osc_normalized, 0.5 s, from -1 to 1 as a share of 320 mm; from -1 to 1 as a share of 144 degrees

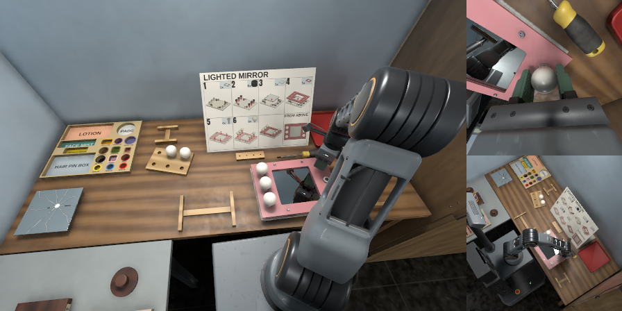R 398 -213 853, 0 0 -100, 70 -71 0, 40. Base. Head -7 53. Camera 12 158 1455, 60 -8 -80, -13 -99 0

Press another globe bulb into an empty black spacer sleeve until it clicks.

[0.001, 0.000, 0.021, 0.000, 0.000, 0.000, 0.29, 0.000, 0.000, 0.000, 0.000, 0.000]
